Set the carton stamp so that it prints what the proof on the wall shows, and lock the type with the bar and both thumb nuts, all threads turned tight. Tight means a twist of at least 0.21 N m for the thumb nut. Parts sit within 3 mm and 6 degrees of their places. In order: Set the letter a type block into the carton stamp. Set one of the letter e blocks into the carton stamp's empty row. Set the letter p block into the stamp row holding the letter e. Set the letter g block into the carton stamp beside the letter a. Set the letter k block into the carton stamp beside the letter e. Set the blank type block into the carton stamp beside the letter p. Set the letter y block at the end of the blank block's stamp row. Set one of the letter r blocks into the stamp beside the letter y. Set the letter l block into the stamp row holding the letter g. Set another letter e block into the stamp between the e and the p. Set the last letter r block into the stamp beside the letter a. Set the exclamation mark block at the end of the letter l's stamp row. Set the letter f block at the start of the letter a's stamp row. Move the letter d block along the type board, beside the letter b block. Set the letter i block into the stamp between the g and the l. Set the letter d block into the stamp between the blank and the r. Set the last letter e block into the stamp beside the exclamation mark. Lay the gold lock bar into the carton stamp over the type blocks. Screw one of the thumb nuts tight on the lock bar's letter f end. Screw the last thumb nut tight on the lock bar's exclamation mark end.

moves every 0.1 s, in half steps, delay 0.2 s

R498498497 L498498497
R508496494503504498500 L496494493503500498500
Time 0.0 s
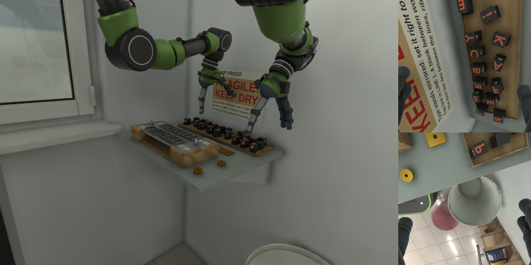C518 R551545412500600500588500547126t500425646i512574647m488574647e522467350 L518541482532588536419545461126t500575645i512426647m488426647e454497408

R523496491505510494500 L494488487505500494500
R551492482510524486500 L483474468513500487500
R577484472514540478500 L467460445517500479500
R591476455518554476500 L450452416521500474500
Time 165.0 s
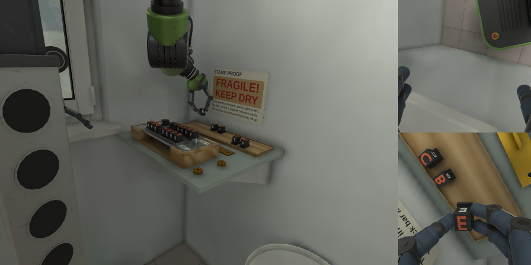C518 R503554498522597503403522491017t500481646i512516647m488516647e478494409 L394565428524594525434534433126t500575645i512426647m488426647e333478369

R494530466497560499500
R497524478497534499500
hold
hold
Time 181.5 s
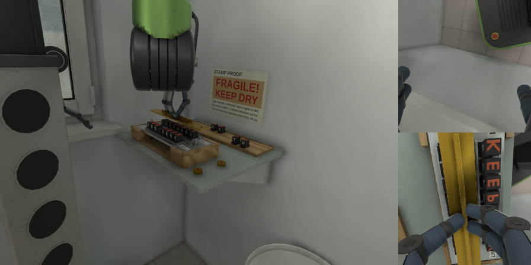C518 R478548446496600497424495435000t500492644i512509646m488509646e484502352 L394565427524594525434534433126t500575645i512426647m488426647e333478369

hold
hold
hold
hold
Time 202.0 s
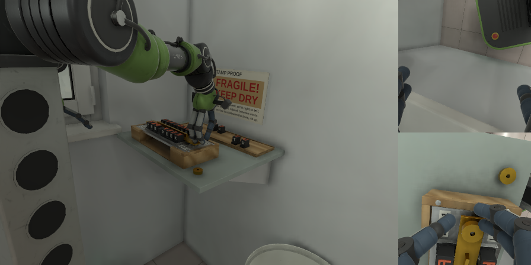C518 R503558420499600497443497418027t500480645i512520647m488529648e469492326 L394564427524594525434534433126t500575645i512426647m488426647e333478369

R469500475
R507500457500498500500i500496499m500498499
R527500472497488502500i500499499m500501500
R528500495495476503500
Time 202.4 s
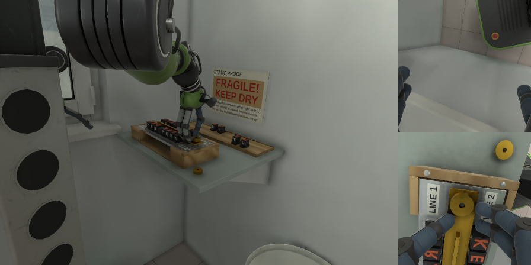C518 R495558420499600498443498418023t500479645i512520647m488519646e475490321 L394565427524594525434534433126t500575645i512426647m488426647e333478369

R522500507495478503500
Rt500505499i500501500
hold
hold
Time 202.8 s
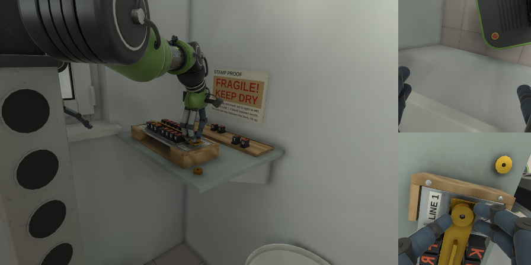C518 R498557419498600496452495412025t500478646i512520646m488520646e468491324 L393565427524594525434534433126t500575645i512426647m488426647e333478369

Rt500502500
hold
hold
Rt500501500i500496500m500495500
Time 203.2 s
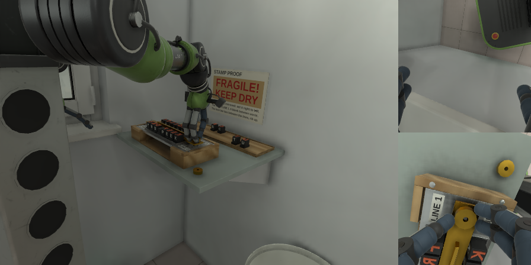C518 R499557419498600496453495412023t500479645i512520646m488520646e468491324 L394565427524594525434534433126t500575645i512426647m488426647e333478369

R499500498t500500499
hold
Ri500496501m500501500
Rt500500501i500496500
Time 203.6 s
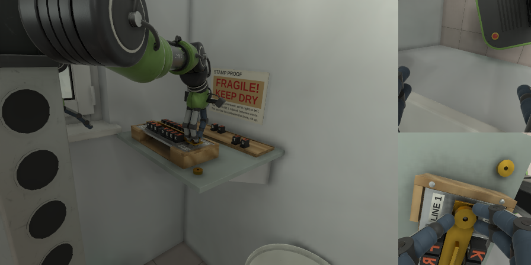C518 R499557419498600496453495412022t500478645i512517646m488517647e468491324 L394565427524594525434534433126t500575645i512426647m488426647e333478369

R501500502500502500500t500500501i500501500m500499499
R501500502500516500500t500509497i500494497m500491497
R499500503500532500500t500517493i500489495m500485495
R499500503500542500500t500515494m500488496
R499498503500546500500t500515494i500489496m500487496
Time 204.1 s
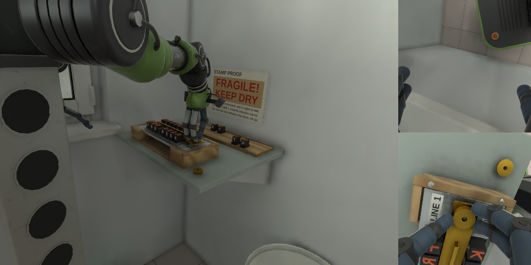C518 R499557419497600496448495415020t500479645i512516646m488516646e469491324 L394565427524594525434534433126t500575645i512426647m488426647e333478369

R499498503500548500500t500517493i500487495m500486495
R498498504500548500500t500519492i500485494m500485494
R498498504500548500500t500521490i500483493m500483493
R499498503499548498500
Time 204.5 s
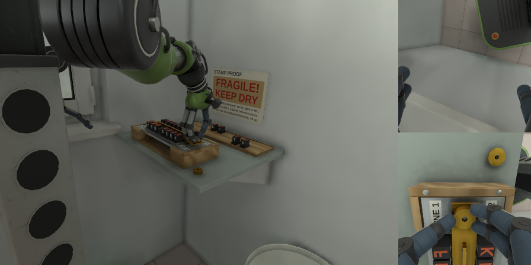C518 R498558419496600496427495432016t500481644i512515646m488514646e474492325 L394564427524594525434534433126t500575645i512426647m488426647e333478369

R499498503499550498500i500484493
R499498503500550500500t500520491
R499498503500548500500
R499498503500546500500
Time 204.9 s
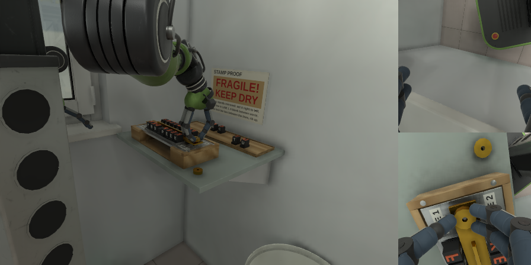C518 R499558419496600497411495456016t500482644i512514646m488514646e477494328 L394564427524594525434534433126t500575645i512426647m488426647e333478369

R499498503500538500500
R499498503500528500500
R501498504500520500500
R499498503500518500500
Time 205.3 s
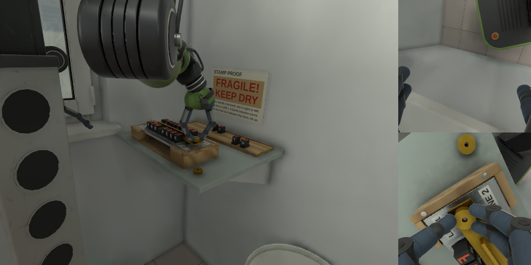C518 R499558419495600499402495479015t500482644i512514645m488515646e478495331 L394564427524594525434534433126t500575645i512426647m488426647e333478369

R499498503500518500500
R499498503500518500500i500485494m500482492
R499498503498518501500
R499500503498516501500
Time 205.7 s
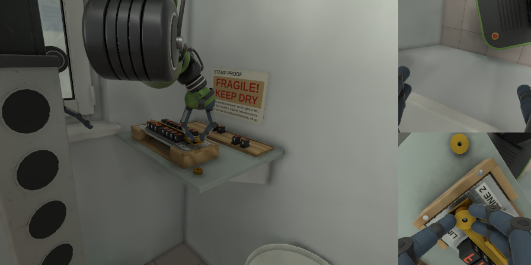C518 R499557419495600500401495490015t500481644i512513645m488515646e478496332 L394564427524594525434534433126t500575645i512426647m488426647e333478369

R499500503500516500500
R499500503500518500500
R499498503500518500500
R499498503500518500500
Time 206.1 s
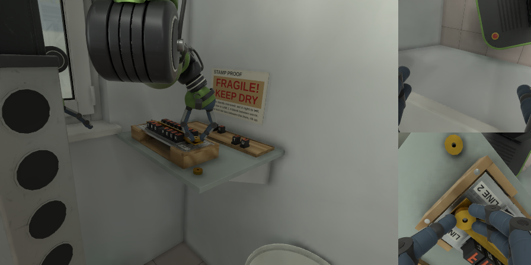C518 R499557419495600500400495499016t500482644i512513645m488515646e478497334 L394564427524594525434534433126t500575645i512426647m488426647e333478369

R499500503500518500500
R499500503500518500500i500486494m500480491
R499500503499518503500
R501500502500496500500
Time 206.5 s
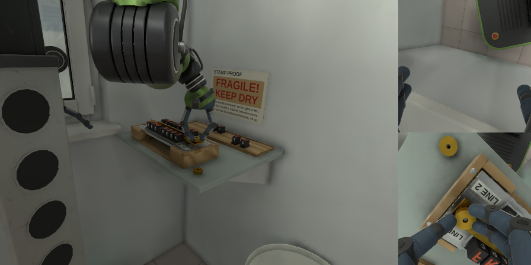C518 R499557419496600500401496509016t500482644i512513645m488516647e479497335 L394564427524594525434534433126t500575645i512426647m488426647e333478369

hold
hold
hold
hold
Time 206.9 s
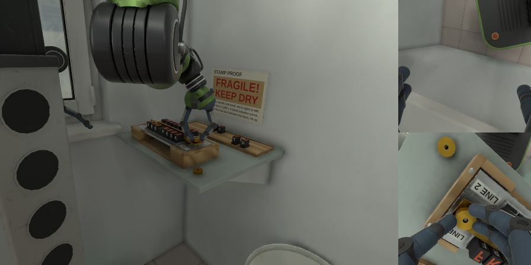C518 R499557419496600500400496508015t500482644i512513646m488516647e479497335 L394565427524594525434534433126t500575645i512426647m488426647e333478369

Rt500512496i500491497m500487495
R498502501t500502499i500498499m500498499
R500500500t500499500i500501500m500501500
R501496502t500498500i500502500m500502500
R501478502t500497500i500504500m500503500
R501462497500498500500t500494500i500509500m500508500
R501456480500488500500t500489501i500515500m500512500
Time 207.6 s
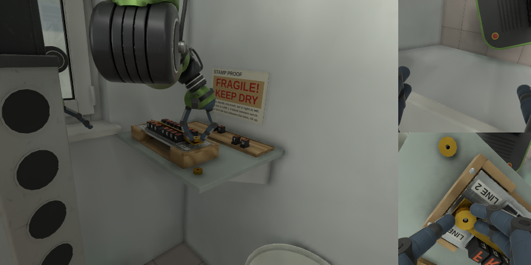C518 R499556419496600500400496508021t500479644i512516646m488519647e479497335 L394565427524594525434534433126t500575645i512426647m488426647e333478369

R502464460500476500500t500492501i500512500
R505478446500466500500t500495501m500506499
R504488439499462498500m500502500
R504496439499460498500
